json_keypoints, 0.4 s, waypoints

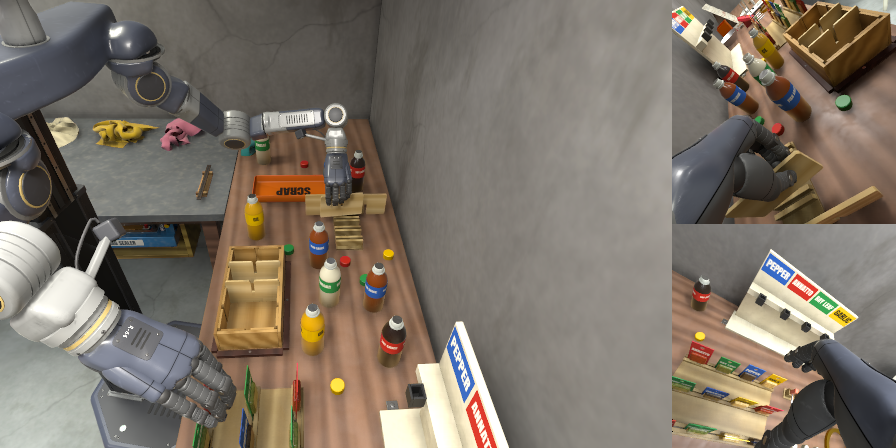R 430 -410 350, 0 0 -100, 100 0 0, 96, tips 15 -12 123, 21 106 124, 4 106 125, -13 107 122, -28 104 102. L 516 302 110, 0 0 -100, -19 98 0, 1, tips 15 -40 125, 21 -56 125, 4 -54 125, -13 -52 122, -27 -53 109. Base. Camera 636 -624 834, -8 75 -66, 99 14 4
{"right": {"points": [430.7, -410.6, 470.1, 372.4, -410.4, 350.2, 488.4, -410.4, 349.9], "thumb": [14.9, -12.0, 123.1], "index": [21.1, 105.6, 124.2], "middle": [3.9, 106.3, 125.3], "ring": [-12.6, 106.7, 121.6], "little": [-28.1, 104.4, 102.2]}, "left": {"points": [516.1, 301.2, 229.8, 514.5, 311.7, 109.9, 518.4, 291.5, 109.8], "thumb": [15.3, -39.6, 124.5], "index": [21.2, -55.9, 125.4], "middle": [3.6, -54.5, 125.4], "ring": [-12.6, -52.0, 121.7], "little": [-27.1, -53.2, 108.9]}, "base": [0.0, 0.0, 0.000]}

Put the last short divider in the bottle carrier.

{"right": {"points": [430.2, -410.8, 470.1, 372.1, -410.6, 350.1, 488.1, -410.6, 350.0]}, "left": {"points": [412.7, 203.2, 262.3, 410.5, 213.2, 142.3, 413.7, 193.4, 142.3], "thumb": [15.9, -51.7, 120.4], "index": [20.7, -49.6, 123.1], "middle": [3.8, -52.9, 124.3], "ring": [-12.2, -49.7, 120.7], "little": [-27.9, -52.6, 108.8]}}
